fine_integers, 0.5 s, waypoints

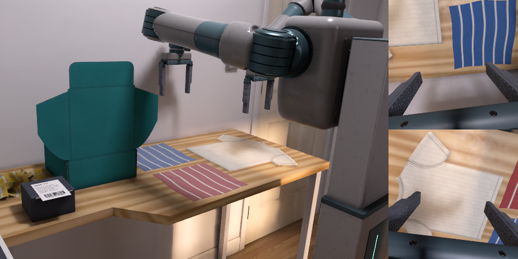R 435 -177 222, 0 0 -100, 0 100 0, 128. L 724 27 257, 0 -1 -100, 0 100 -1, 128. Base. Camera -520 1028 547, 71 -65 -27, -66 -75 6
43499,-17670,22203,13,-31380,63,12800,72356,2668,25709,6,-31384,85,12800,0,0,0

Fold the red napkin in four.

43355,-18612,22098,16,-31394,-88,12800,72202,1672,25822,-1,-31398,-66,12800,-1843,-10536,5
